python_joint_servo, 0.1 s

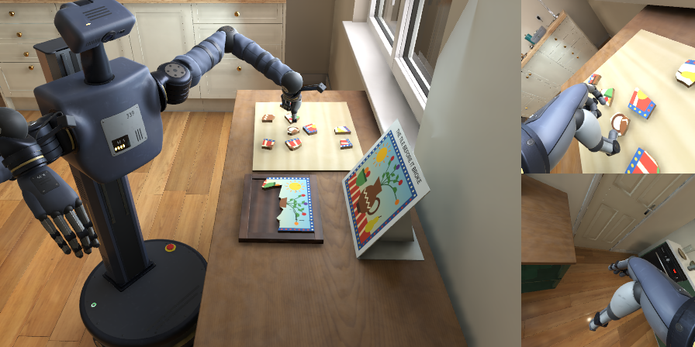R joints 109 78 -68 125 -91 95 -134, 420 -321 313, 0 0 -100, 100 0 0, 96, tips 15 -12 123, 21 106 124, 4 106 125, -13 107 122, -28 104 102. L joints 68 107 -81 112 63 -100 131, 256 635 73, 1 0 -100, 57 -82 0, 35, tips 15 -12 111, 15 -81 112, 7 -44 74, -10 -40 66, -22 -39 60. Torso joints 592. Base. Camera 1071 -532 891, -51 60 -61, 77 64 -1
right.servo_j([1.895, 1.360, -1.187, 2.177, -1.586, 1.666, -2.337])
right.gripper.move(0.096)
right.move_thumb(0.015, -0.012, 0.123)
right.move_index(0.021, 0.106, 0.124)
right.move_middle(0.004, 0.106, 0.125)
right.move_ring(-0.013, 0.107, 0.122)
right.move_little(-0.028, 0.104, 0.102)
left.servo_j([1.178, 1.865, -1.419, 1.948, 1.101, -1.740, 2.285])
left.gripper.move(0.035)
left.move_thumb(0.015, -0.012, 0.111)
left.move_index(0.015, -0.081, 0.112)
left.move_middle(0.007, -0.044, 0.074)
left.move_ring(-0.010, -0.040, 0.066)
left.move_little(-0.022, -0.039, 0.060)
torso.move(0.592)
base.move(0.000, 0.000, 0.000)

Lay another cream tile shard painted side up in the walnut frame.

left.servo_j([1.170, 1.833, -1.432, 1.742, 1.227, -1.822, 2.468])
left.move_thumb(0.015, -0.013, 0.111)
left.move_index(0.015, -0.082, 0.112)
left.move_ring(-0.010, -0.040, 0.065)
left.move_little(-0.021, -0.039, 0.059)
